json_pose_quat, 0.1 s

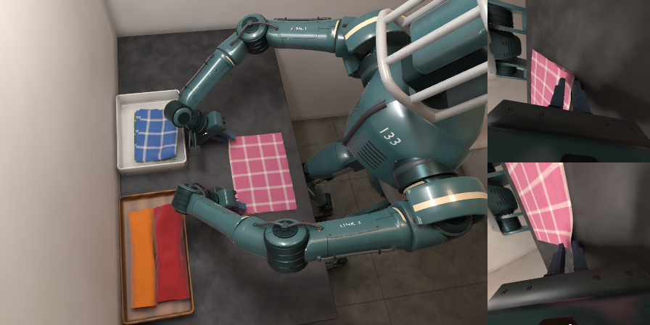R 410 -178 23, -68 5 -73, 73 0 -68, 15. L 412 51 23, -67 -4 -74, 74 1 -67, 15. Camera 511 372 1063, -12 -40 -91, -99 15 6
{"right": {"position": [0.410, -0.178, 0.023], "rotation": [0.273, -0.663, -0.653, 0.242], "gripper": 0.015}, "left": {"position": [0.412, 0.051, 0.023], "rotation": [0.243, -0.653, -0.666, 0.266], "gripper": 0.015}}

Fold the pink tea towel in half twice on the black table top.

{"right": {"position": [0.411, -0.179, 0.024], "rotation": [0.270, -0.664, -0.654, 0.239]}, "left": {"position": [0.413, 0.051, 0.024], "rotation": [0.241, -0.654, -0.667, 0.265]}}
